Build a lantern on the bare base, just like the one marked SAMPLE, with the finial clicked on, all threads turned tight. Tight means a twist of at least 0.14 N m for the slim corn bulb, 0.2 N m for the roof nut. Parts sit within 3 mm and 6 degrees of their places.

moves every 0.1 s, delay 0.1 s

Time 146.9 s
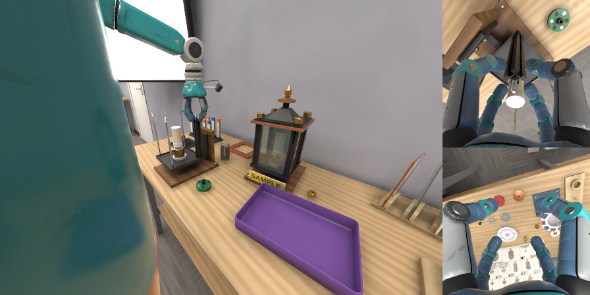C524 R585494185500600500532500595060t500464623i536500623m500537623r463500623e587456114 L479528391502600502568501426036t500524623i525500623m500475623r477500623e420455349 E557524

L527484472i499500500
L533498464
L536504461e517511510
L537505461
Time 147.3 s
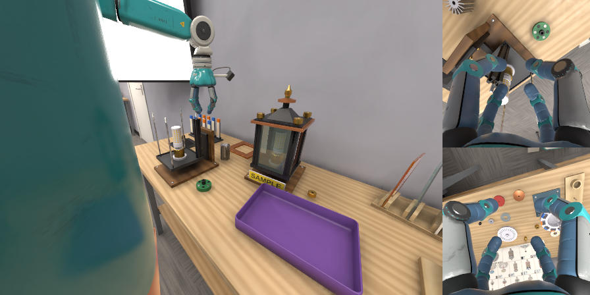C524 R585494185500600500532500595060t500464623i536500623m500537623r463500623e587456114 L492523377501600502568501426035t500524623i524500623m500475623r476500623e425457352 E557524

L536505461
L536505460
L536505461
L537506461
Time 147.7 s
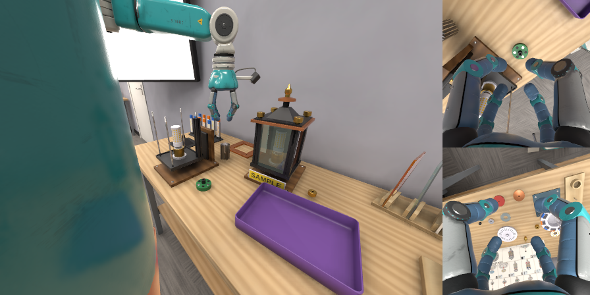C524 R585493185500600500532500595060t500464623i536500623m500537623r463500623e588456114 L510525357501600502568501426035t500524623i524500623m500475623r476500623e437464357 E557524

L537506461
L536505461
L536505461e544515504
L536505461
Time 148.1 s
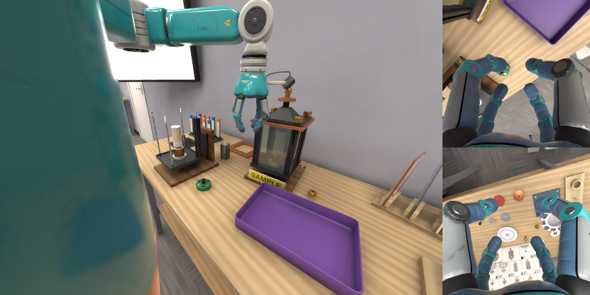C524 R585494185500600500532500595060t500464623i536500623m500537623r463500623e587456114 L524527342501600502567501426035t500524623i524500623m500475623r476500623e456472360 E557524

L536505461
L536505461
L536505461
L536505460499500500500
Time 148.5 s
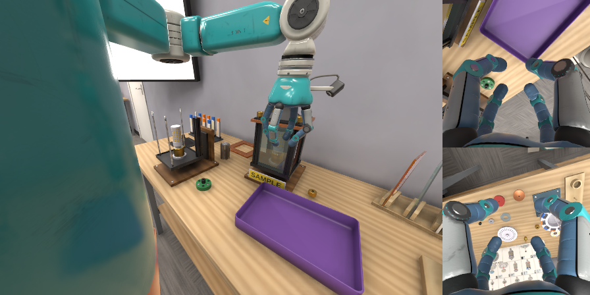C524 R585493185500600500532500595060t500464623i536500623m500537623r463500623e587455114 L542530322500600502567501426035t500524623i524500623m500475623r476500623e478478356 E557524

L536504461
L536505461
L536505461
L537505460
